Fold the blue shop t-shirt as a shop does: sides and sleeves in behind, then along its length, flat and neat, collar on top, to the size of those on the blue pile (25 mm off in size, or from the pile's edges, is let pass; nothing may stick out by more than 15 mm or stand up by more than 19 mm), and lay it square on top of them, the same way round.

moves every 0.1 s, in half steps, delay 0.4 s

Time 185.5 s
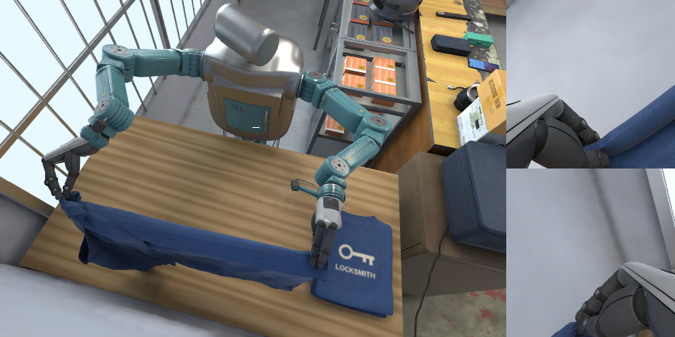C560 R395644314503543410401492493000t511540625i521547625m501551625e399645425 L539644279480546414511589545002t517466625i522449626m507449626e601665379

R510548548526498493500 L511546546528500493500
R509554550527498491500 L512554549530500494500
R510556548527498491500 L510554548530500494500
R509556550528498489500 L512556549528500493500
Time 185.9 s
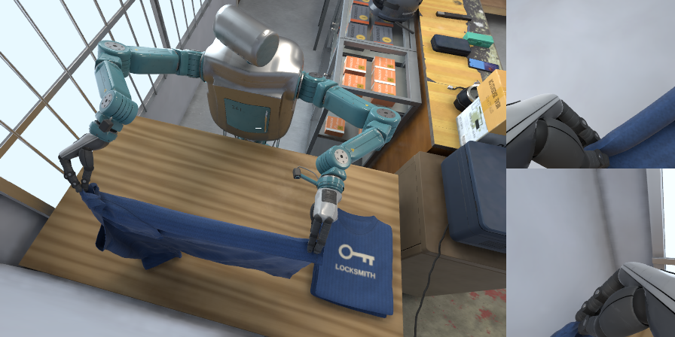C560 R397655324507558419400500491000t511540625i521547625m501551625e395645430 L541655288482563424515578561002t517466625i522449626m507449626e608662385

R511554553528498489500 L511556551528500493500
R511556553528498489500e486508516 L511556551528500493500
R509560550528498489500e488506515 L511556551528500493500
R509560550528498489500 L513558552528500493500
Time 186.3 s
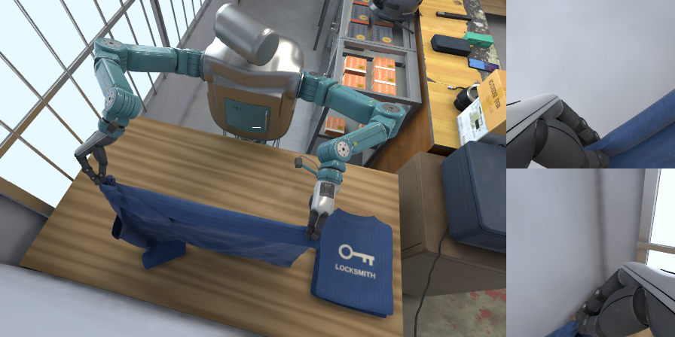C560 R400667335512572432401508491000t511540625i521547625m501551625e391646435 L543667299485578439519563576002t517466625i522449626m507449625e613661389

R511558553529498489500 L513560552528500493500
R511558553529498489500 L511560551528500493500
R511560553528498489500 L511560551528500493500t504456477
R509560552528498489500 L513560552528500493500
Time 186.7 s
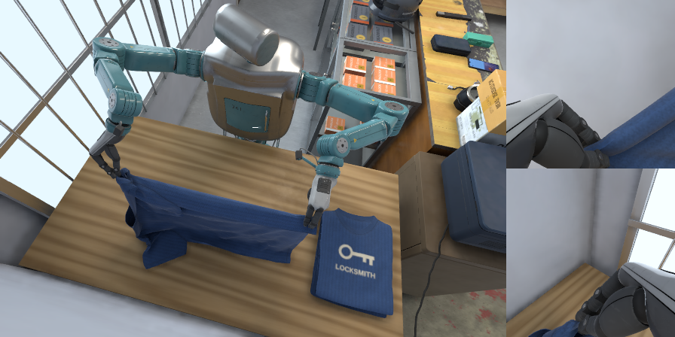C560 R403680347520583447402518492000t511540625i521547625m501551625e387648439 L546680311489589456521545586002t517467625i522449626m507450625e617663392

R509560550526498488500 L513560552528500493500e510502512
R511560551523500489500 L511560551525500494500
R511560553521500490500 L511558553521500495500
R509558552519502490500e488516517 L513558552519500494500
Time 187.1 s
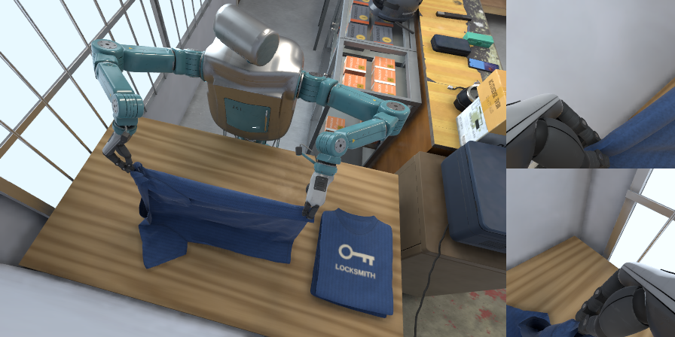C560 R405693359527590465404527495000t511541625i521547625m501551625e384652441 L549693323494597475523526594002t517467625i522450626m507450625e620665395

R509556550516502491500 L511558551517500495500
R510554548516500491500m504487493 L512556549516500497500
R510554548516500491500 L511554546516500497500
R509552546514502492500 L510552544517500495500
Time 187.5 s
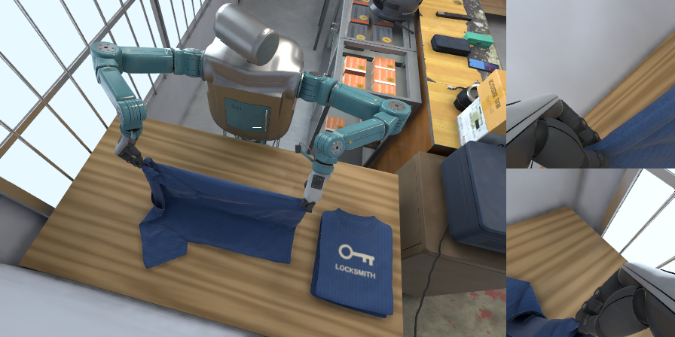C560 R408707371535592480406535500000t511541625i521547625m501551625e381656444 L552706335498600491524509597002t517467625i522450626m507450625e623667398

R508550541513502494500 L510550542515500495500
R509546539513500494500 L511546540512500496500
R508542537511500493500 L510542538511500498500
R507538534511500493500 L507540534511500498500
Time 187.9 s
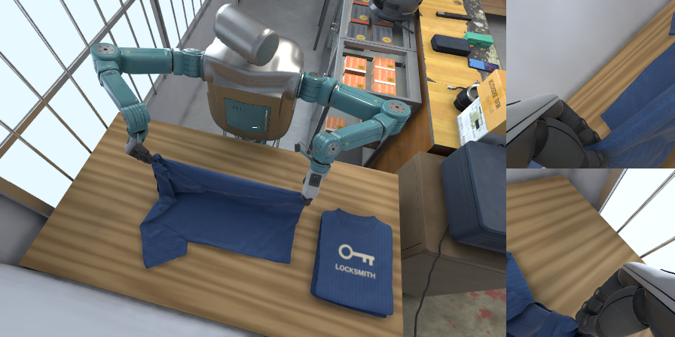C560 R410718382541591490409541505000t511541625i521547625m501551625e378661448 L554718346500600503524497597002t517467625i522450626m507450625e626671401

R505536532510502495500 L506536530511500498500
R505532527508500495500 L507532526510500497500
R504526523508500496500 L506526524507500498500
R504522518508500496500 L503522520507500498500
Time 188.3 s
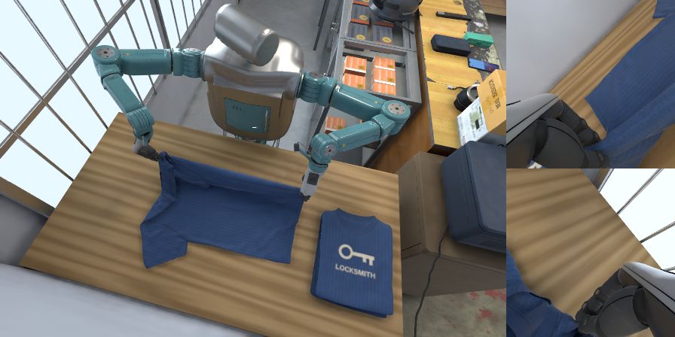C560 R412728390545589497411545509000t511541625i521547625m501551625e376665451 L556728355503599512523488596002t517467625i522450626m507451625e628674403

R503518516e499500504 L503518516
R502512511503500499500 L503512510504500499500
R500506506 L502506505
R499504502 L501504503
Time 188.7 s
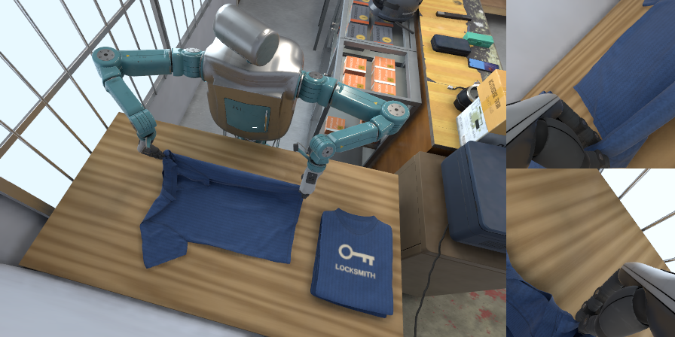C560 R414734396548588503413547513000t511541625i522547625m501551625e375669452 L558734361505598518523482596002t517467625i522450625m507451625e629676405

hold
hold
hold
hold
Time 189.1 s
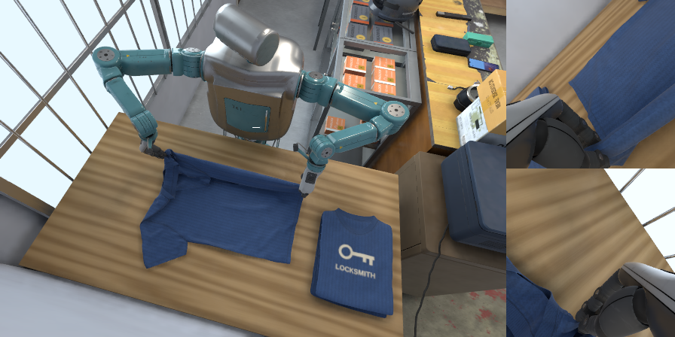C560 R414737398549587504413548514000t511541624i522547625m501551625e375669453 L558737363505598520523479595002t517467625i522450625m507451625e629677405

hold
R501500503
hold
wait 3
B498500500
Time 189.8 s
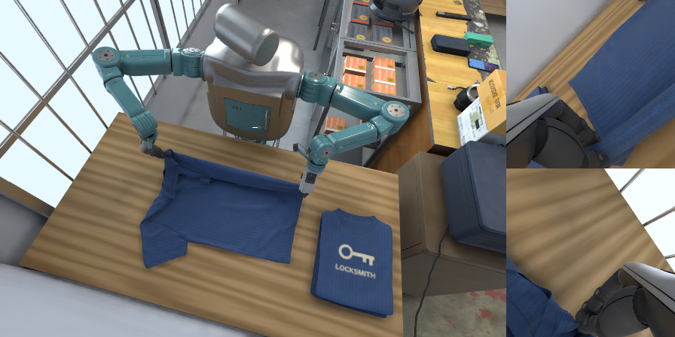C560 R414737398549587504413548514000t511541624i522547625m501551625e375669453 L558737363505598520523479595002t517467625i522450625m507451625e629677405

B489500500
R500498500 B474500500
B460501499
R500496506500500500500 B454501499
B457501499
B468500500
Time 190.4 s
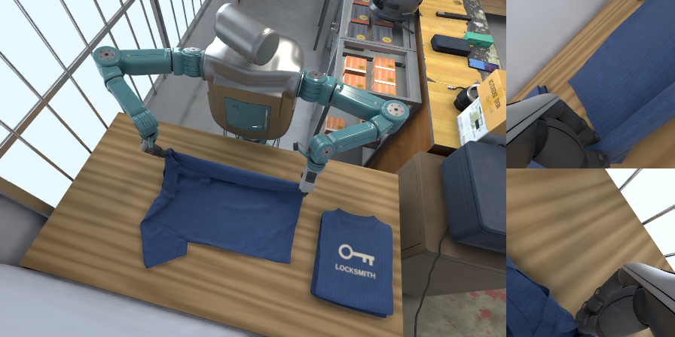C560 R415737401549587504413548514000t511541624i522547625m501551625e375669455 L559737365505598521523479595002t517467625i522450625m507451625e629677407

B485500500
R499502496
hold
hold
